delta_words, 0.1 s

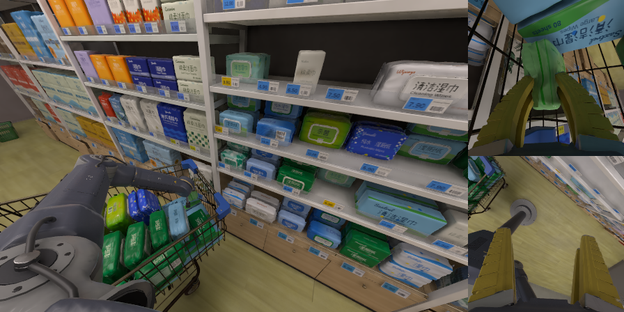R 414 -12 265, 0 100 0, 100 0 0, 110. L -289 763 670, -18 77 61, -94 4 -33, 34. Camera 1500, 0 60 80, 100 0 0

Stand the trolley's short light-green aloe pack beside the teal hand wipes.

R right 0 L right 1 up 40 near 7 tipaway 0 close 6
